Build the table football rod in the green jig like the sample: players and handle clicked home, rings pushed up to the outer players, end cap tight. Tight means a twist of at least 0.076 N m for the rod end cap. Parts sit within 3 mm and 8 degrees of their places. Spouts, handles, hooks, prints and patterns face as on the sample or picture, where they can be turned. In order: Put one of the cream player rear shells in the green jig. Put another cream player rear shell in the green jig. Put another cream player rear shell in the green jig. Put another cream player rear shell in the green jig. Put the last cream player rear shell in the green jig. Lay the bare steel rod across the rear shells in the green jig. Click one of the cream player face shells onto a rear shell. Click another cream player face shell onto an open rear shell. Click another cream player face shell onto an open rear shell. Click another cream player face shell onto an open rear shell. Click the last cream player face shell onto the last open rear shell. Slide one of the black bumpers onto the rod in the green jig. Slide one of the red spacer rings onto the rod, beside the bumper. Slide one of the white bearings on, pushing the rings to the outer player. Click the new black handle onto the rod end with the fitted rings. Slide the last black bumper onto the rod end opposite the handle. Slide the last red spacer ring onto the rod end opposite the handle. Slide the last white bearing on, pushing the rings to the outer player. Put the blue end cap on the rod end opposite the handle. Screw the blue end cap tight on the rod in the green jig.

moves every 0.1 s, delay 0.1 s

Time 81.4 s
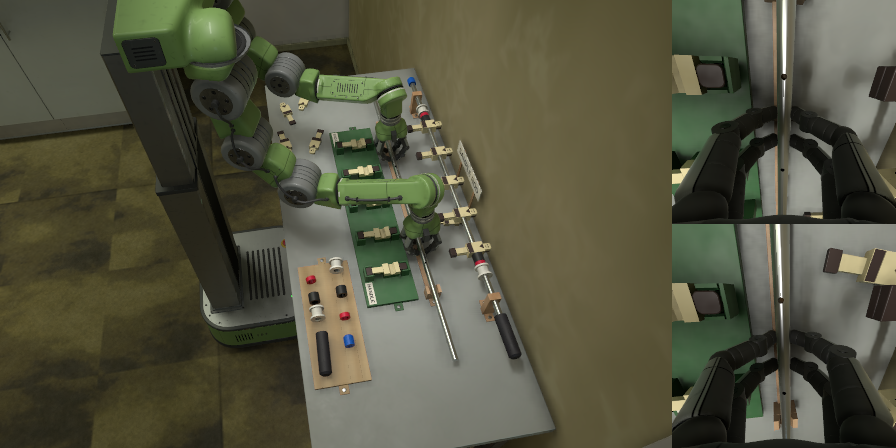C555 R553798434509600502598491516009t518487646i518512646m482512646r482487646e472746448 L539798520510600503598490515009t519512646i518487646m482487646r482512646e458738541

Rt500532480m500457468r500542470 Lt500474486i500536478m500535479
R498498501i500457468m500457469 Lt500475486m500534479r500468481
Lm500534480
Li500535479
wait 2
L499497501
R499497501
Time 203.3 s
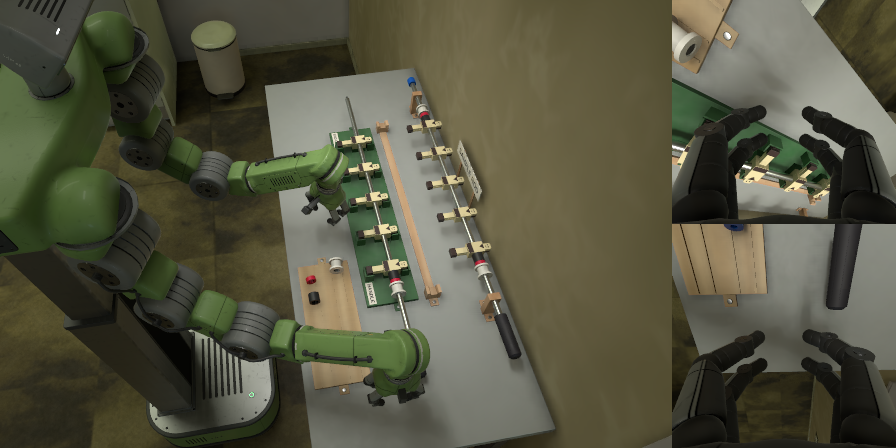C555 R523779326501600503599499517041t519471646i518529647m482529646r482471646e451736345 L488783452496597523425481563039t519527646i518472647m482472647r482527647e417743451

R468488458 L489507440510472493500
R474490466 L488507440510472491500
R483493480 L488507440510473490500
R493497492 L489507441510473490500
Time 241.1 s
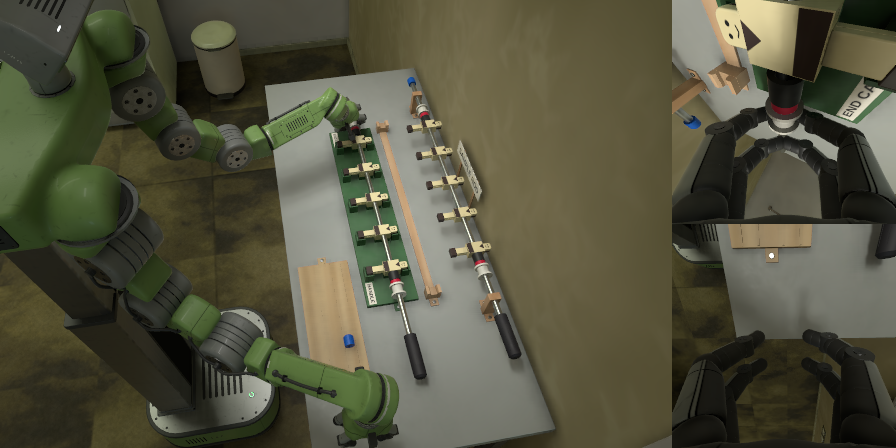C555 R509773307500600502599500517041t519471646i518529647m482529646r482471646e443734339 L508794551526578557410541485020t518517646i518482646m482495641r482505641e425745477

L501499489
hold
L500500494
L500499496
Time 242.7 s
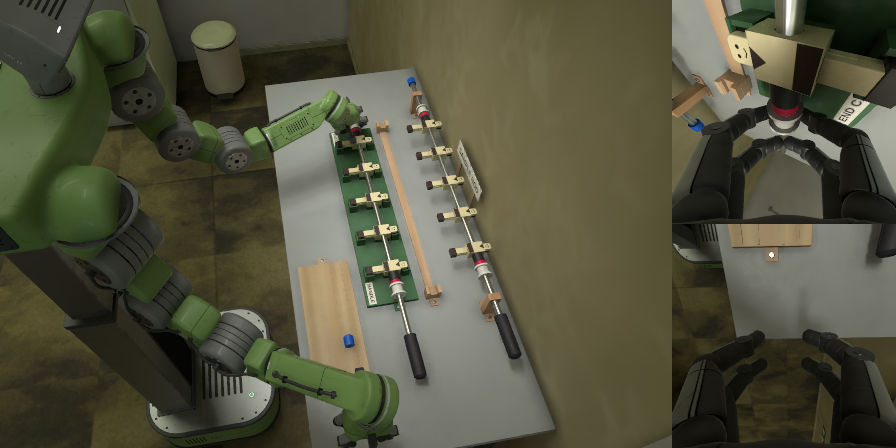C555 R509773307500600502599500517041t519471646i518529647m482529646r482471646e443735339 L508793549526579556410540485028t517522646i518478646m482492641r482508641e425746476

Lt502510500i500491500m500484504r500516504
Lt501503500i500497500m500490502r500510502
Lt500498501i500501500
L498496500m500497501r500503501
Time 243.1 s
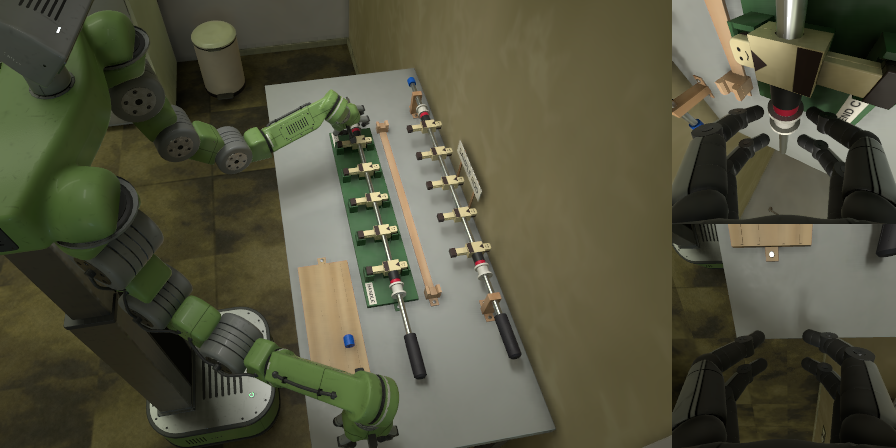C555 R509773307500600502599500517041t519471646i518529647m482529646r482471646e443735339 L508793549526579556410540485046t519531646i518470647m482474646r482525646e425746476

L494487499r500502501
L490478499t500499500
L490473499
L493475499
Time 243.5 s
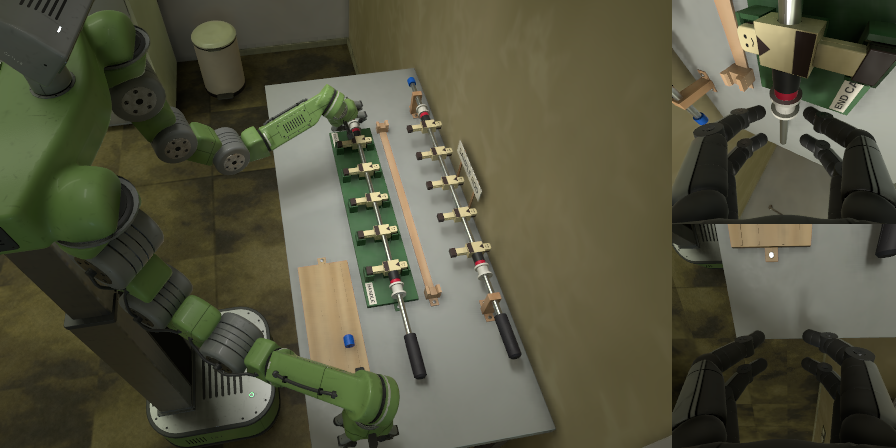C555 R509773307499600502599500517041t519471646i518529647m482529646r482471646e443734339 L506787549526579556410541485042t518529647i518472647m482472646r482528647e423746476

L496486500
hold
hold
L500500500
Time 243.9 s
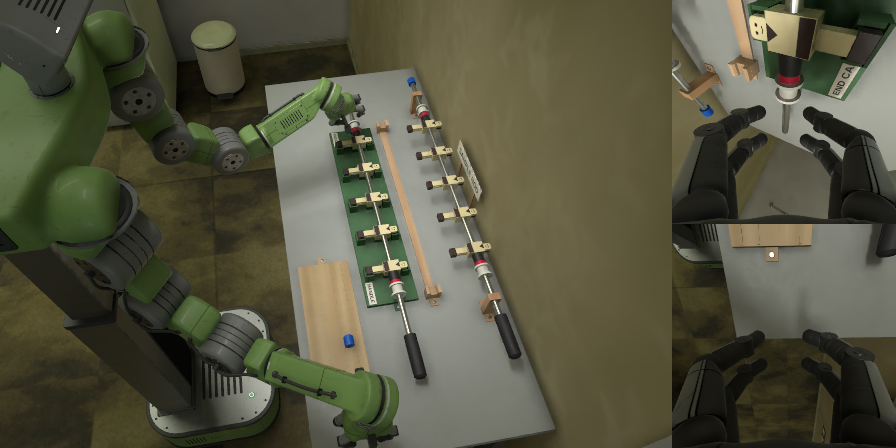C555 R509773307500600502599500517041t519471646i518529647m482529646r482471646e443735339 L505782549526579556410540485041t518528647i518472647m482472646r482528647e422745476

hold
hold
hold
L499500501
hold
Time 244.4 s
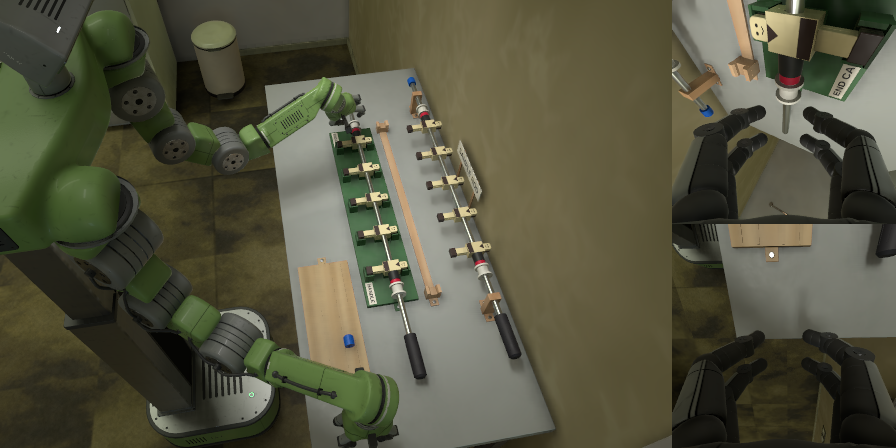C555 R509773307500600502599500517041t519471646i518529647m482529646r482471646e443735339 L505782548526579556410540485041t518528647i518472647m482472646r482528647e422745476

hold
hold
B500501501
B502506504
B506515509
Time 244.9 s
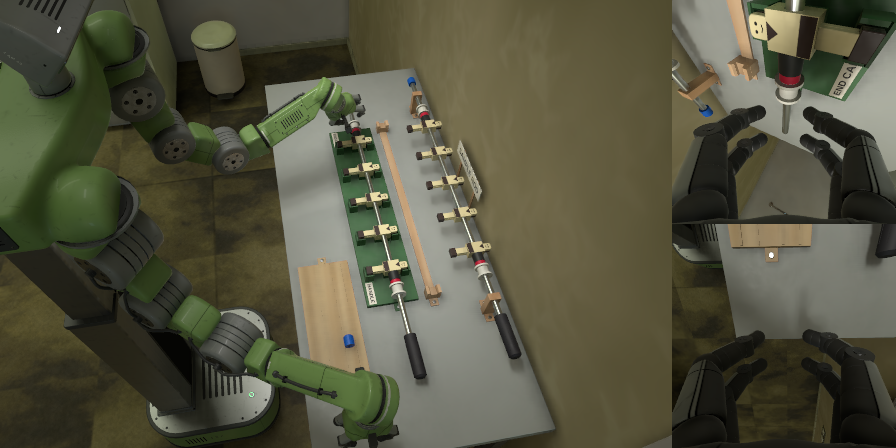C555 R509773307500600502599500517041t519471646i518529647m482529646r482471646e443735339 L505782549526579556410540485041t518528647i518472647m482472646r482528647e422745476

B510526514
B514535519
B517544524
B520551529
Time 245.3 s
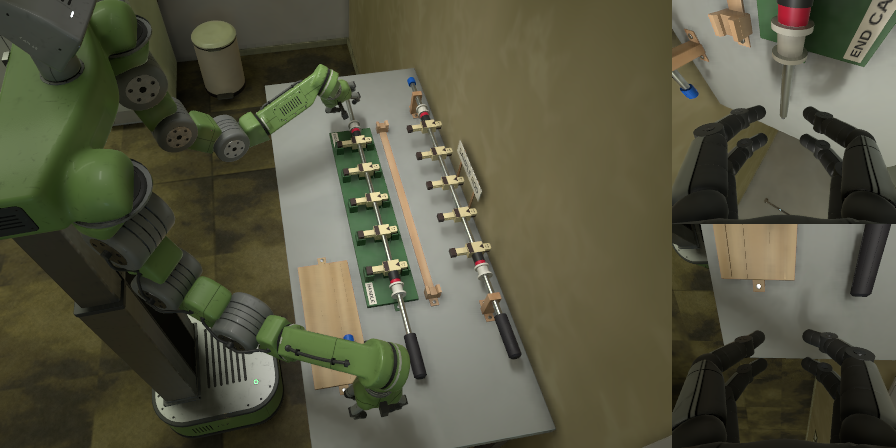C555 R516773325499600503598500522041t519471646i518529647m482529646r482471646e448734352 L501782567523578557411541481041t518528647i518472647m482472646r482528647e422745488

B522557532
B524560534
B524563535
B524565537
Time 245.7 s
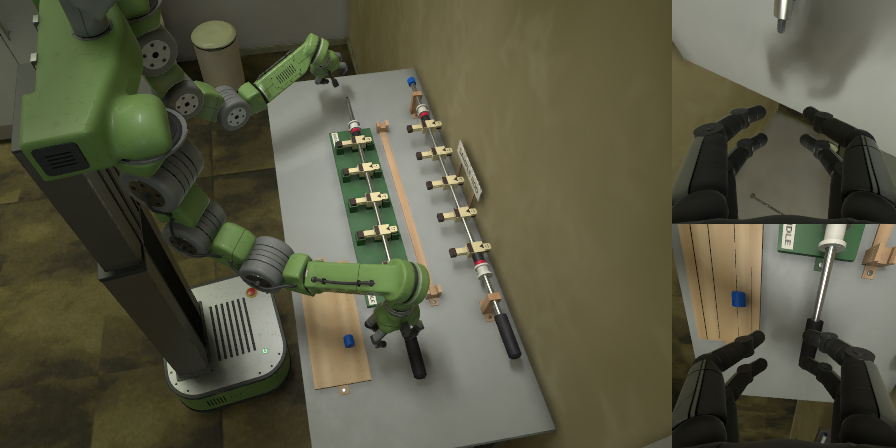C555 R528773366499600502595500531041t519471646i518529647m482529646r482471646e457734383 L489782604518579559413540472041t518528647i518472647m482472646r482528647e419745516

B524565537
L498499501 B524562535
B523558533
B521553530
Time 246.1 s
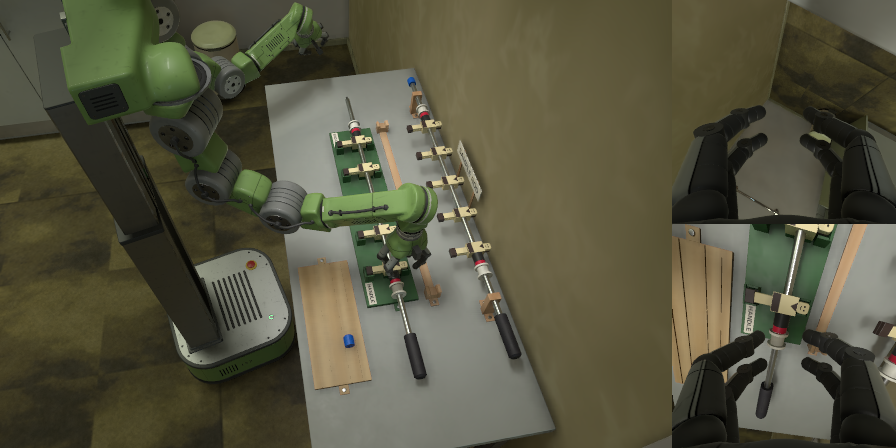C555 R536773411499600502591500541041t519471646i518529647m482529646r482471646e464734420 L473782644511579560416540463041t518528647i518472647m482472646r482528647e412745549

B518547527
B515540522
B512531518
B509521512
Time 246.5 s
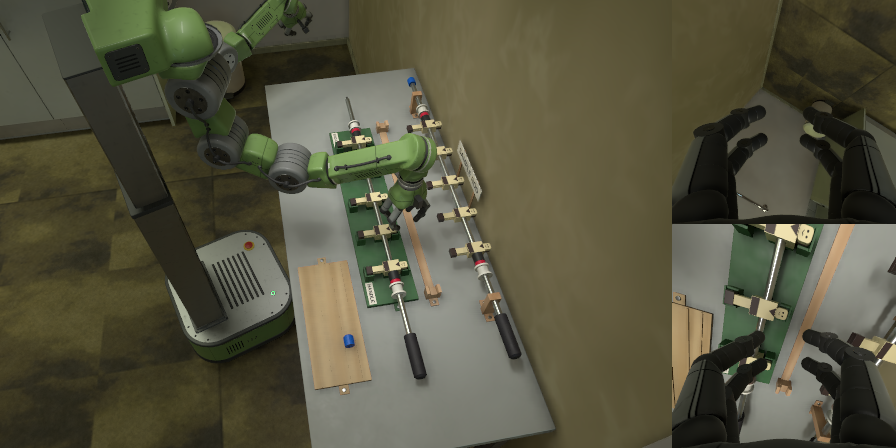C555 R539773443499600501588500547041t519471646i518529647m482529646r482471646e467735449 L458782671507579561419540457041t518528647i518472647m482472646r482528647e404745572

B505511507
hold
hold
hold
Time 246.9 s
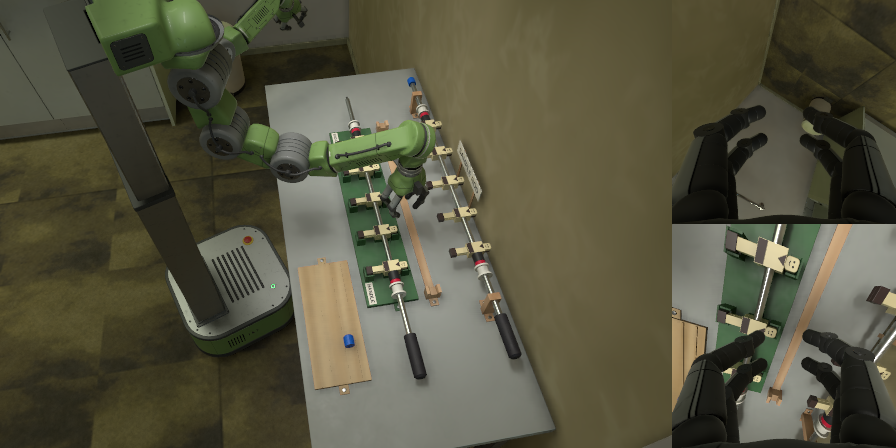C555 R539773450499600502587500549041t519471646i518529647m482529646r482471646e467735457 L455782676506579561420540455041t518528647i518472647m482472646r482528647e401745579

hold
hold
hold
R495500494500492500500i500499500r500501500
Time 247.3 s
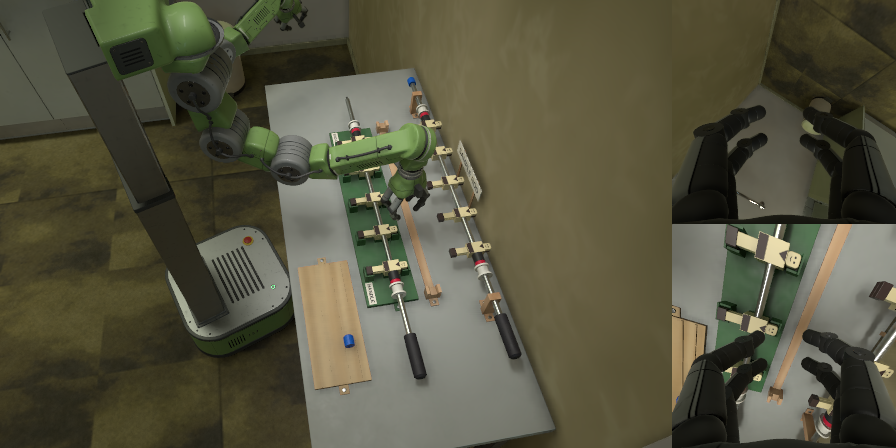C555 R540773449499600502587500549041t519471646i518529647m482529646r482471646e467735457 L455782676506579561420540456041t518528647i518472647m482472646r482528647e402745579

R491503483501484500500t500508498i500489497m500489498r500511497e492496494 Le501501501
R486505474502476499500t500502500i500498500m500499500r500502500
R484506469502470499500t500506499i500492499m500492499r500508499
R483507467501468499500t500498501i500503501m500502501r500497501
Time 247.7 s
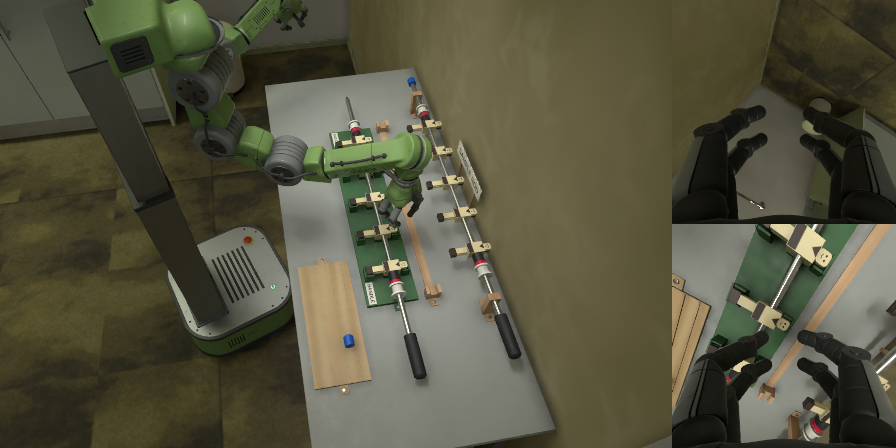C555 R536775442499600503571498570032t518476646i518524645m482524646r482477645e464734455 L455782676506579561420540456041t518528647i518472647m482472646r482528647e402746579

R483507467501467499500i500502501r500498501
R483507468501467499500m500503501
R484506468501467499500
R483507468502467498500r500499500
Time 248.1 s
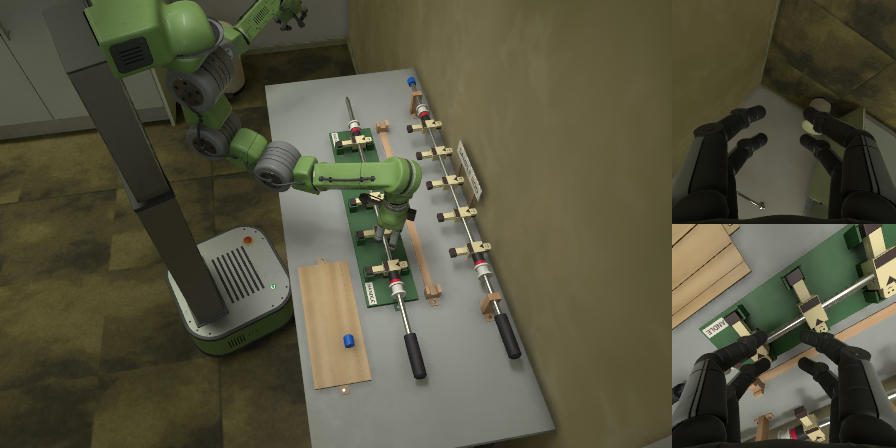C555 R529778428499600505530496595035t518474646i518525647m482525646r482475647e459733451 L455782676506579561420540456041t518528647i518472647m482472646r482528647e402746580

R483507467502466498500
R483507467501466498500
R483506467501467498500
R483506468501467498500
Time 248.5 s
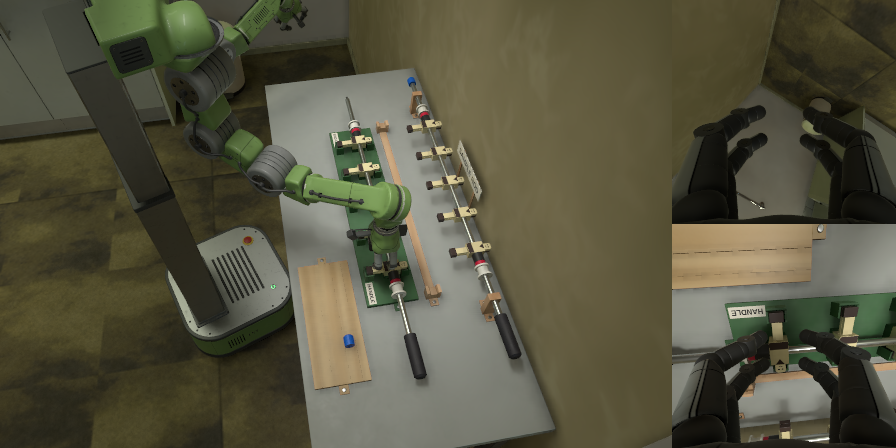C555 R522781414499600508481492598035t518474646i518525647m482525646r482474646e456732446 L455782676506579561420540456041t518528647i518472647m482472646r482528647e402746580

R483506467501467497500
R483506467501467497500
R483507468502467497500
R483507468502466497500
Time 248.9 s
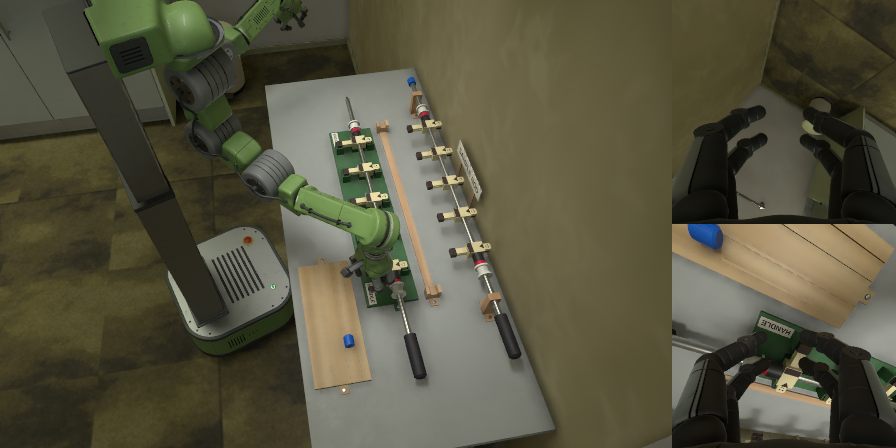C555 R515784400498600509438492578035t518474646i518525647m482525646r482474646e455730441 L455782676506579561420540456041t518528647i518472647m482472646r482528647e402746580

R483507467501466497500
R483506467501467497500
R483506468501467496500
R483506468502467496500
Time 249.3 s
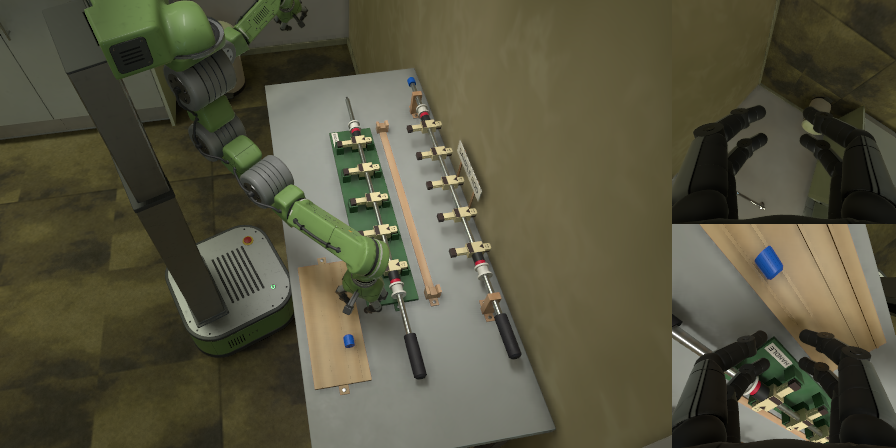C555 R509787386498599512408493539035t518474646i518525647m482525646r482474646e455727434 L455782676506579561420540456041t518528647i518472647m482472646r482528647e402746580

R483506468501468496500
R485505471501471496500
R487505477501475497500
R491502486500484498500
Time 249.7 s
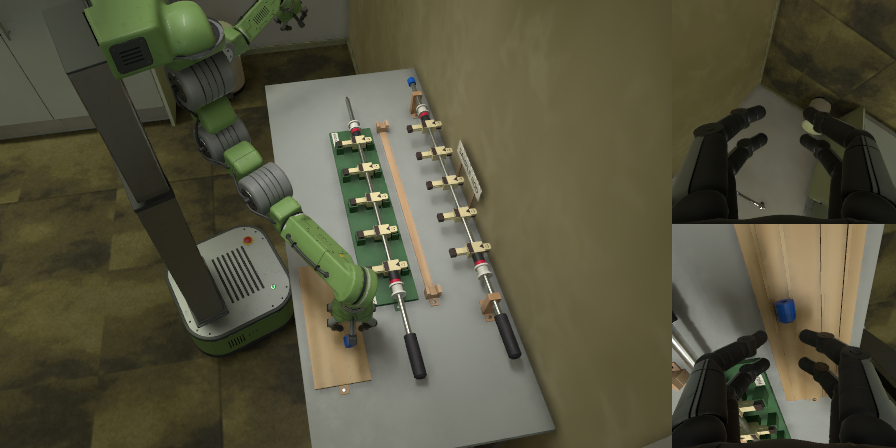C555 R502790374498599514400498495035t518474646i518525647m482525646r482474646e455724426 L455782676506579561420540456041t518528647i518472647m482472646r482528647e402746580

R495500494500493499500
R498500498
hold
hold
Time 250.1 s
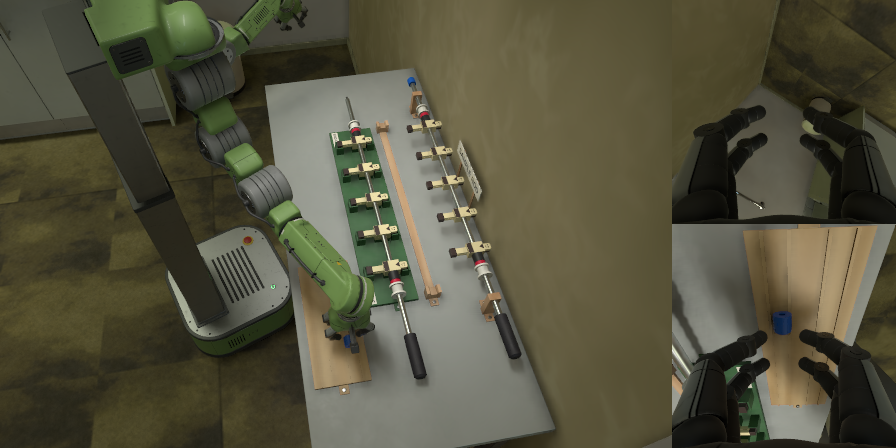C555 R501791371498599514401500485035t519474646i518525647m482525646r482474646e455722423 L455782676506579561420540456041t518528647i518472647m482472646r482528647e402746580

hold
hold
hold
R500499500
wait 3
